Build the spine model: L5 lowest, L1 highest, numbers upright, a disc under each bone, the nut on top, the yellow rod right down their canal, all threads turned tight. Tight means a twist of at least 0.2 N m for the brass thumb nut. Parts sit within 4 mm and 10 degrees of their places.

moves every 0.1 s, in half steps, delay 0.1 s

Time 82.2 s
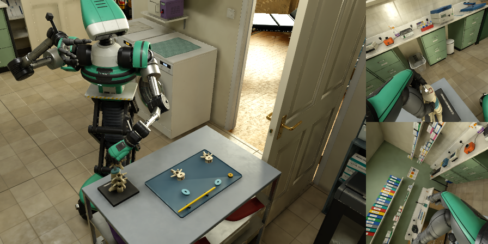C535 R400631546594491468471525407096t515488623i521606624m504606625r487607622l472604602e303683609 L426758529480595526580500560025t513481624i514427625m507455563r490457556l478459551e472728609

L499552502
L500536500
L502520501t503472492
hold
hold
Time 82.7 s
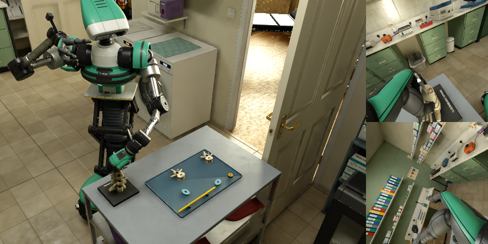C535 R400631546594491468471525407096t515488623i521606624m504606625r487607622l472604602e303683609 L426767529481595526580500560025t514481624i514427625m507455563r490457556l478459551e471731611

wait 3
L500498503
hold
hold
Lt502479495i504523494
L500496503t500493499i501508499
L502494501t500501500i500499500
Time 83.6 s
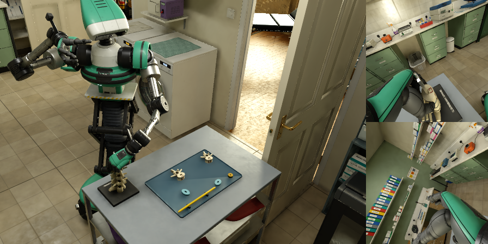C535 R400631546594491468471525407096t515488623i521606624m504606625r487607622l472604602e303683609 L426767529481595526580500560026t514481624i514426626m507455563r490457556l478459551e471731611

L502490501t500501500i500499500
L505478496t500502500i500499500
L509466487t500502500i500499500
L521454473t500505500i500496500m500501502r500501501l500501501
L532448461t501509500i501491499m500501505r500501502l501502503
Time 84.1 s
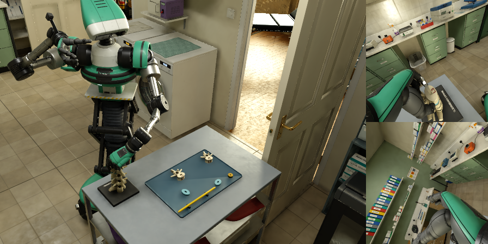C535 R400631546594491468471525407096t515488623i521606624m504606625r487607622l472604602e303683609 L428760526481595526580500560031t513484624i514423626m507455563r490457556l478459551e471727608

L546456459500492500500t501507500i501493500m500500506r500502506l501502505
L557474467502480501500t501504500i501496500m500500506r500501504l500501504
L571502486502464501500t501501500m500500505r500503504
L581522506502452501500m500501505r500502503l500500502
L587534515502446501500r500501503
